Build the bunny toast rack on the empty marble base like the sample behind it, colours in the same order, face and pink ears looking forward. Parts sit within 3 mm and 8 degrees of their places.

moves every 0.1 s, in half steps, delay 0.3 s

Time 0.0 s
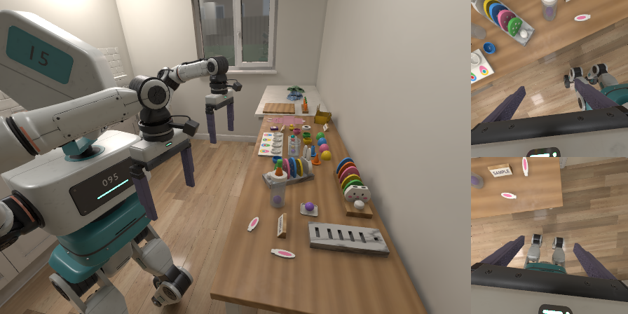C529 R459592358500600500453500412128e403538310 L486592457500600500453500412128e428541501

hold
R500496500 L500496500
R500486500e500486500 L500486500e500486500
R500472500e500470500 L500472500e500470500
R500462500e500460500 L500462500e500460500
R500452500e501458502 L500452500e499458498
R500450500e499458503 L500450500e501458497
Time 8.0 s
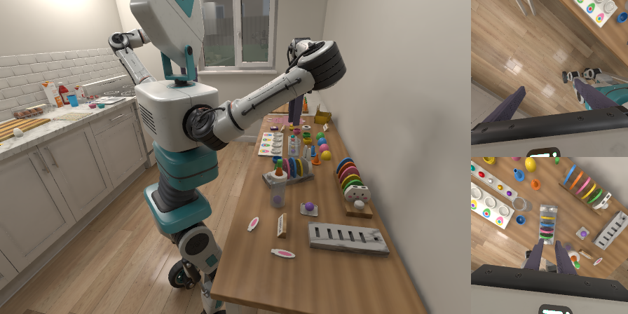C529 R561583453500600500520500402030e550522377 L439557560500600500557500418128e372507529

R572540439499518498500
R572540439499518498500
R574538438499518498500
R574538438499518498500
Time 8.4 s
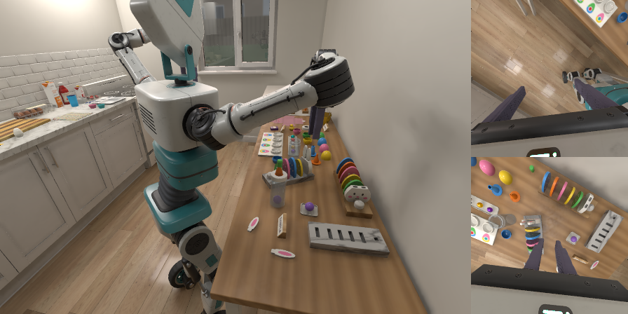C529 R578592439499600500506500400030e551529368 L439557560500600500557500418128e372507529

R574540440499518498500e503522488
R573542441500516500500e504518494
R571546442500516500500e506520498
R564550447499516498500e509528501
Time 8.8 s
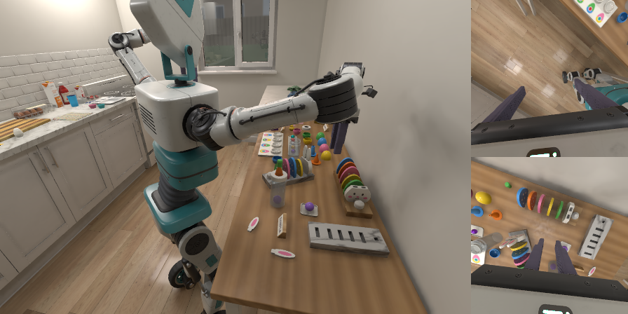C529 R594600425500600500492500400030e552535363 L439557560500600500557500418128e372507529

R545546463499512498500e508532499
R524540481499506498500
R509524492
hold
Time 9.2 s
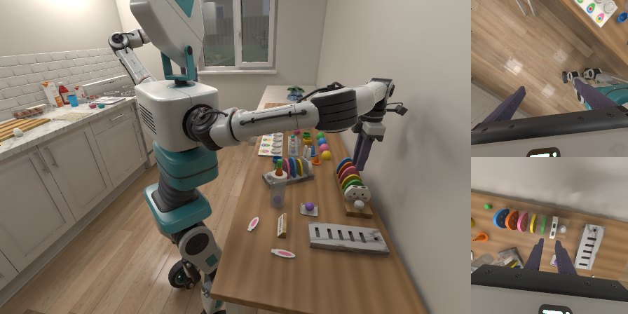C529 R610612412499600500479500402030e554541363 L439557560500600500557500418128e372507529

hold
hold
R501522502
R502546504
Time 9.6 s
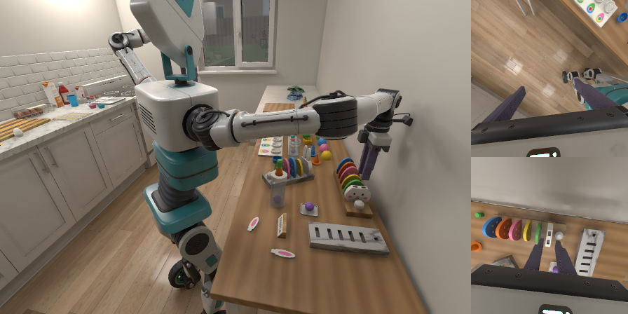C529 R611615411500600500478500402030e554543363 L439557560500600500557500418128e372507529

R501564502
R501570502
R499562503
R500546500502500499470
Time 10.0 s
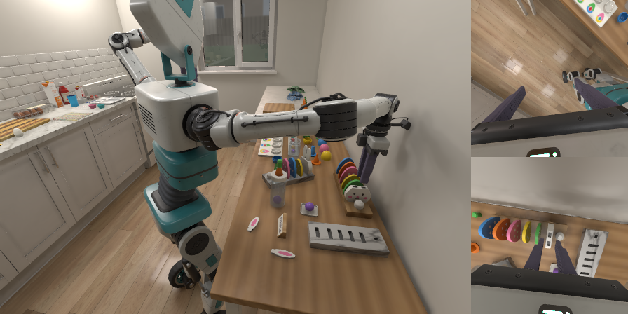C529 R611622412500600500478500402030e555546363 L439557560500600500557500418128e372507529

R500524500
hold
hold
hold
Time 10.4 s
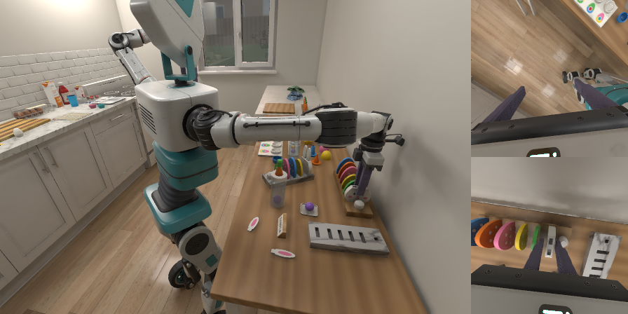C529 R611634412500600500478500402030e556550364 L439557560500600500557500418128e372507529

hold
R500496500
R500476500
R499454498
R493430494500506500500
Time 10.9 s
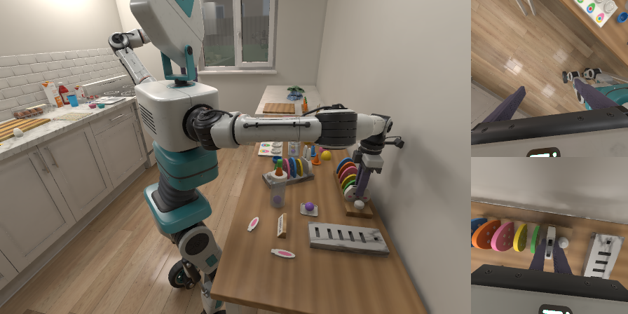C529 R611635412500600500478500402017e556549364 L439557560500600500557500418128e372507529

R482416488500516500500e484468477
R462424473498534501500
R443446457498552501500
R434472448501560502500
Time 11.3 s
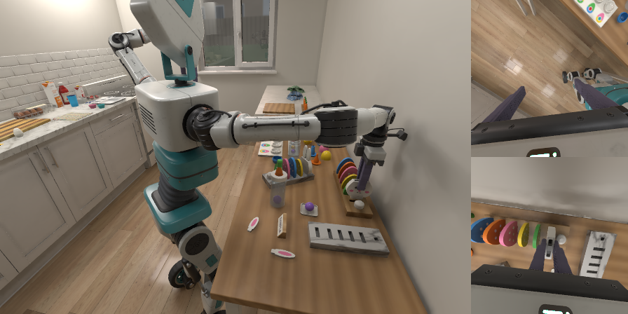C529 R610623411500600501475501403017e553545360 L439557560500600500557500418128e372507529

R432492446501562502500
R432504448499562503500
R431508451499562503500
R431510449501564502500
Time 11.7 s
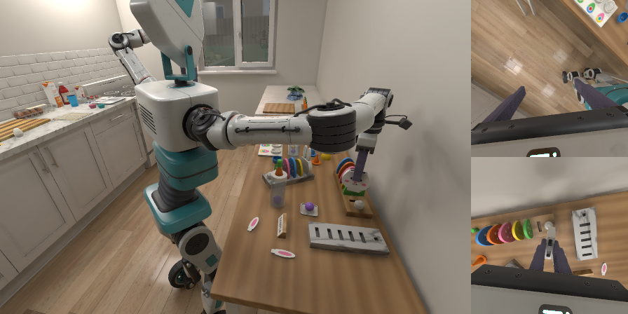C529 R598612401501600501439501421017e544547344 L439557560500600500557500418128e372507529

R432510448501564502500
R432512448499564503500
R433514450499562503500
R433522450501562502500
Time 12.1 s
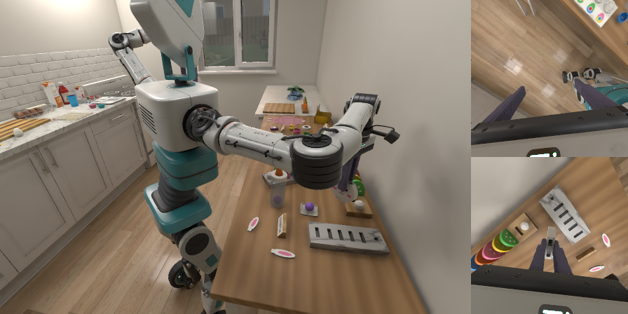C529 R582614390501600501409501458017e532559331 L439557560500600500557500418128e372507529

R438528450501558502500
R457538466498540501500e445526478
R479542485498520501500
R494528496
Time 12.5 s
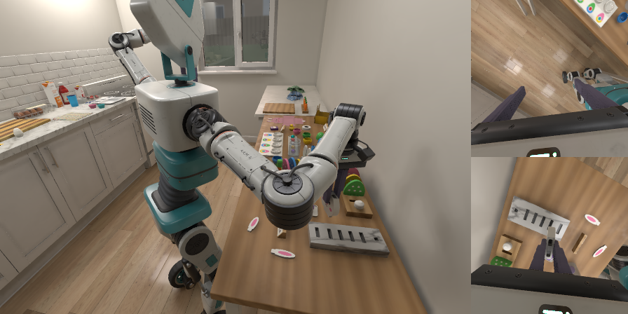C529 R568618378501600501400501505017e517572323 L439557560500600500557500418128e372507529

hold
hold
hold
R498516501
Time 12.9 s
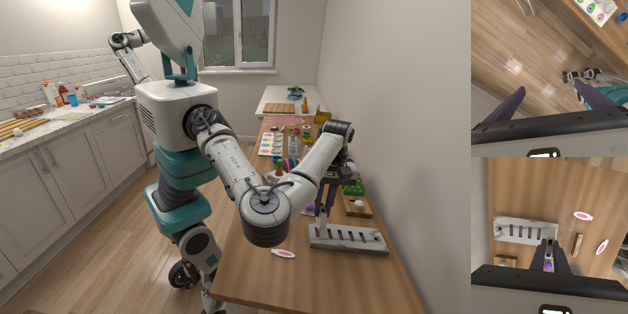C529 R563625375500600500402500519017e512572321 L439557560500600500557500418128e372507529

R498532501
R498532501
R500526500
R500522500
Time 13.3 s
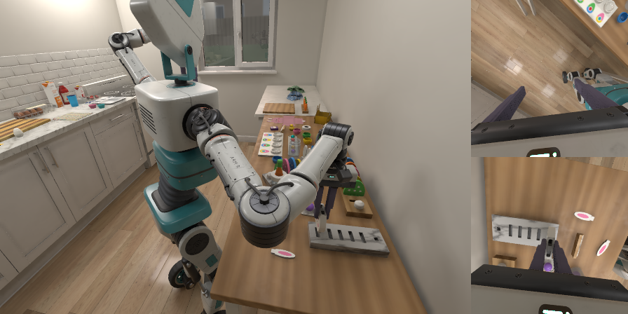C529 R563629375500600500402500519017e512572321 L439557560500600500557500418128e372507529

R500520500
hold
R500504500
hold
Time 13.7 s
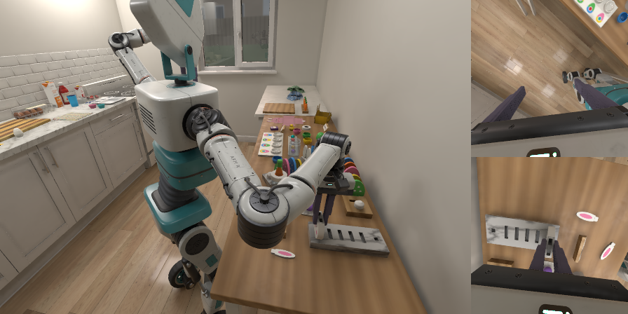C529 R563634375500600500402500519017e511572321 L439557560500600500557500418128e372507529

hold
R500500500501500502511
hold
R500500500500500500500
hold
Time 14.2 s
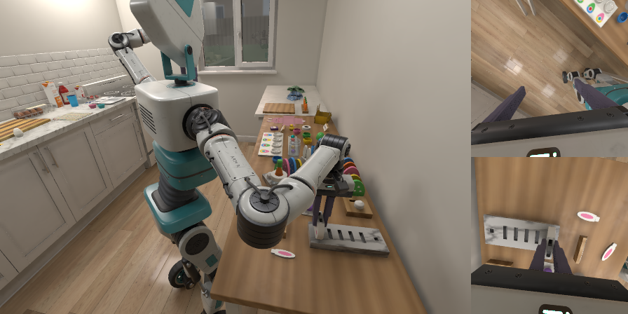C529 R563634375500600500402500519017e511572321 L439557560500600500557500418128e372507529

hold
hold
R500496500
R500476500
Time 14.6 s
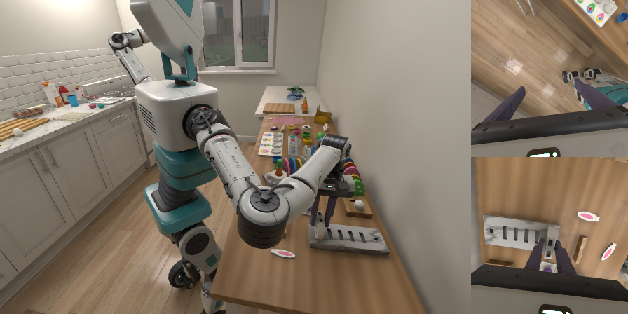C529 R563634375500600500402500519028e511572321 L439557560500600500557500418128e372507529

R503452503e510502504
R520438511e534494514
R542436523
R563454536
R579474547500502500517
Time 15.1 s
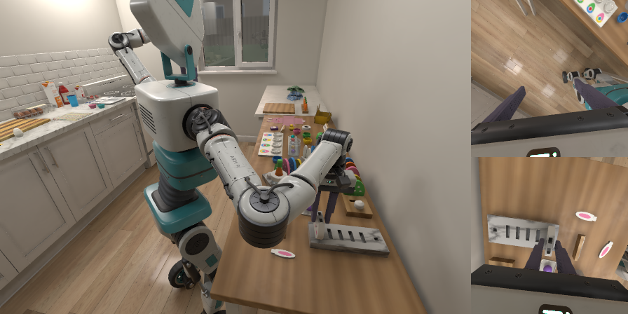C529 R564627376500600501402500519028e514572322 L438557560500600500557500418128e372507529

R585484551
R585488551
R587492550
R589494551499502498500
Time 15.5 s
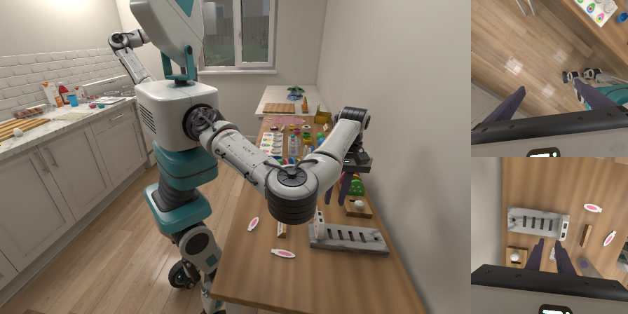C529 R581617386499600500402499520041e531559331 L439557560500600500557500418128e372507529

R587500550
R581508548e552468576
R558520534
R533526516
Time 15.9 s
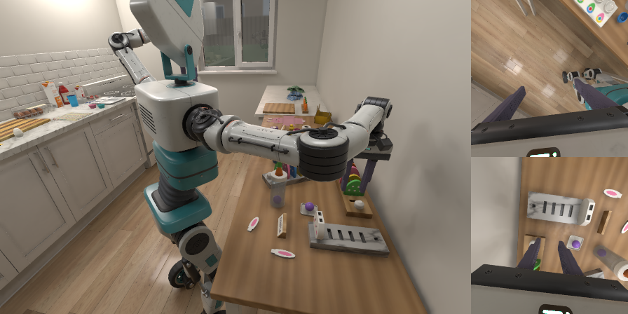C529 R600616397499600500402499521045e546549346 L439557560500600500557500418128e372507529

R515520505
hold
hold
hold
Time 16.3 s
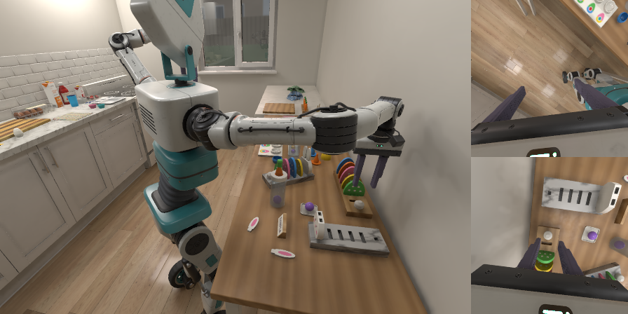C529 R609620402499600500402499521045e551547355 L439557560500600500557500418128e372507529

hold
R499528498
R499556498
R499576498500502500500
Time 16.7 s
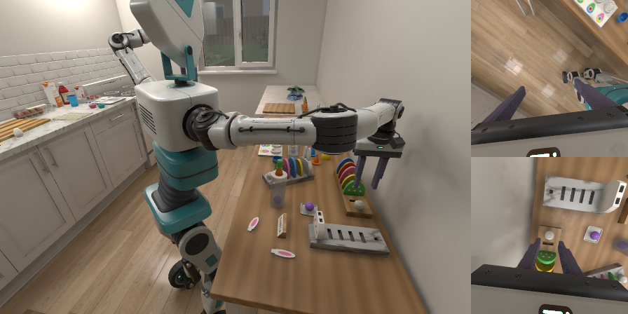C529 R609620402500600500402500521045e551547355 L439557560500600500557500418128e372507529

R500582500
R500572500
R500552500502500499460
R500528500502500499460
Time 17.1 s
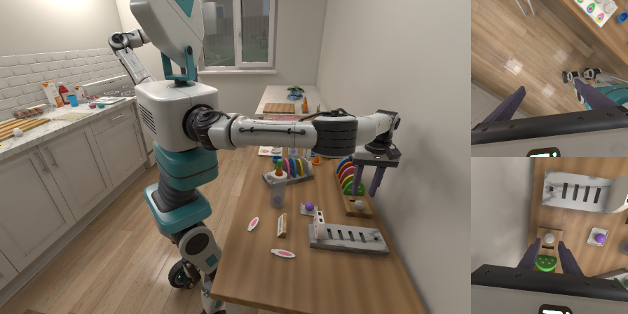C529 R609633402500600500402500522045e552552356 L439557560500600500557500418128e372507529

R499508498500500500460
hold
R500498500500500500465
hold
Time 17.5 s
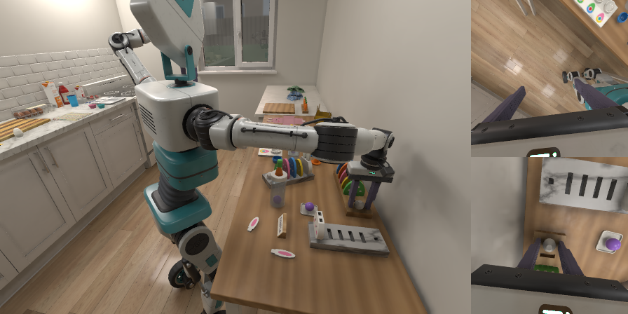C529 R609643402500600501402500522045e553554357 L439557560500600500557500418128e372507529

R500496500
R500478500
R499454498500498500500e495482493
R489434489500486500500e487480479
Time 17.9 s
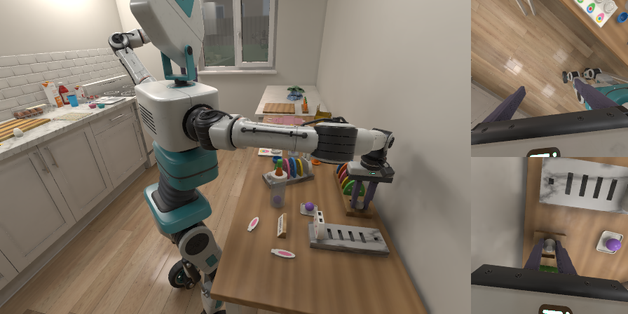C529 R609643402500600500402500522029e553554356 L439557560500600500557500418128e372507529

R478428479500472500500e479486466
R467450468500456500500e470496454
R459478461498442501500e467506453
R462494456498438501500e464516452
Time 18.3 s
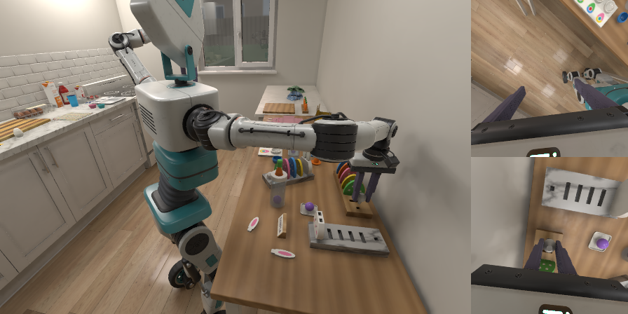C529 R607630400501600501401501511029e549551351 L439557560500600500557500418128e372507529

R470498454499438503500e468516459
R478500453499438503500
R489500453500438500500
R499500452500438500500
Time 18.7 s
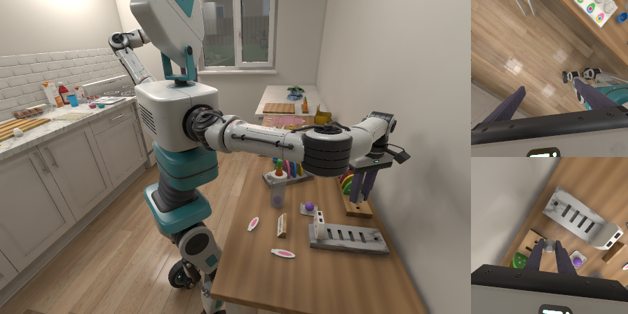C529 R599627390500600500406500465029e542553341 L439557560500600500557500418128e372507529

R507500451500438500500
R517500449498438501500
R526502448498436501500
R530514448499438498500
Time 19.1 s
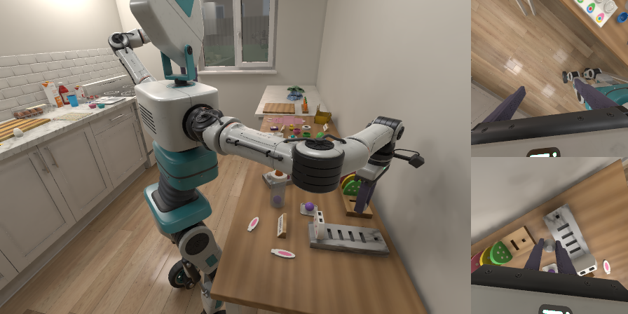C529 R598627379500600501433501426029e537557335 L439557560500600500557500418128e372507529

R532528452499444498500
R522542469499462498500
R509548490497484499500
R502530499
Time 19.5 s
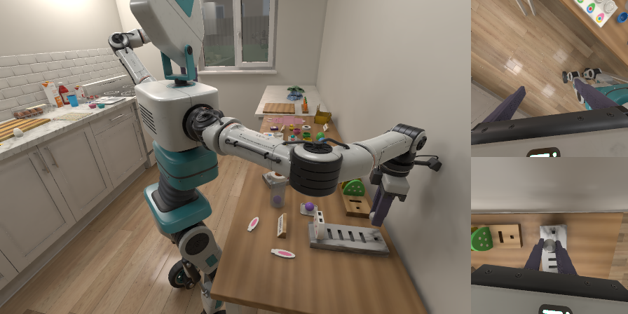C529 R604630368500600501473501404029e537557335 L439557560500600500557500418128e372507529

R500508500500500500500
R500500500
hold
R501502502
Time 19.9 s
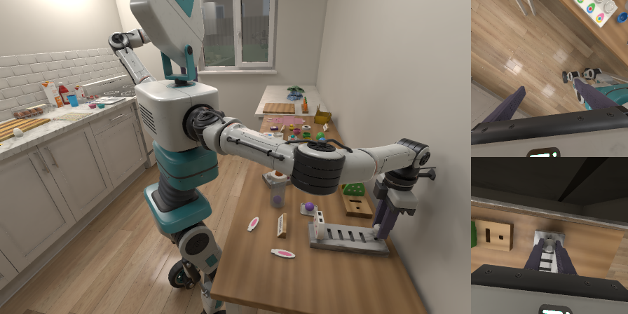C529 R605636367500600500480500402029e538558336 L439557560500600500557500418128e372507529

R501510502
R500518500
R500520500502498499500
R500518500
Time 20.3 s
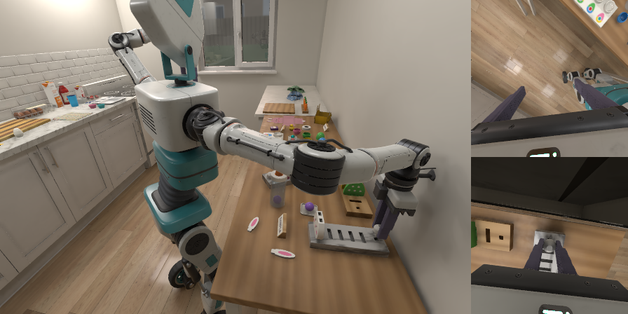C529 R606637367500600500480500402029e538558336 L439557560500600500557500418128e372507529

R500516500500500500500
R500516500
R498510501
hold
